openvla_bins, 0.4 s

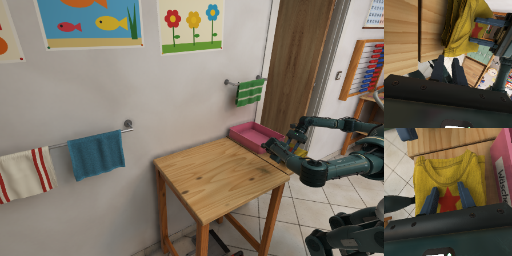R 607 138 1348, -50 87 2, -58 -35 73, 40. L 535 172 1232, 61 42 67, 59 -81 -2, 18. Base. Camera 762, 1 -90 -43

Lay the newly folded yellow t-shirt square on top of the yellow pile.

128 128 128 128 128 128 94 121 139 138 145 152 94 41 128 128 128
